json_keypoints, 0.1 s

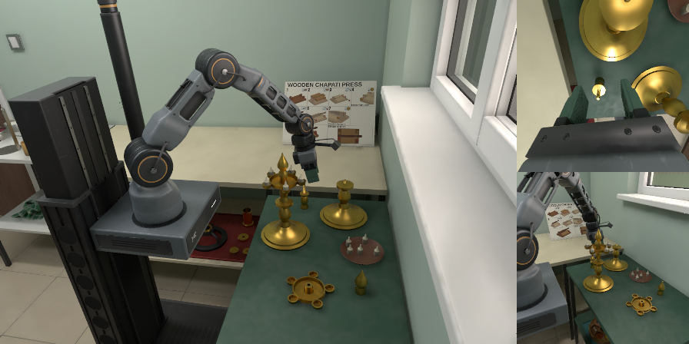R 479 311 146, 24 -1 -97, 11 -99 4, 54. Base. Camera 579 -804 757, -22 85 -47, 97 22 -6
{"arm": {"points": [450.0, 312.3, 262.5, 474.7, 347.3, 144.5, 482.8, 274.2, 147.5]}, "base": [0.0, 0.0, 0.000]}

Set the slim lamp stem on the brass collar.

{"arm": {"points": [443.0, 321.3, 251.4, 449.5, 353.3, 131.3, 461.1, 287.8, 132.9]}}
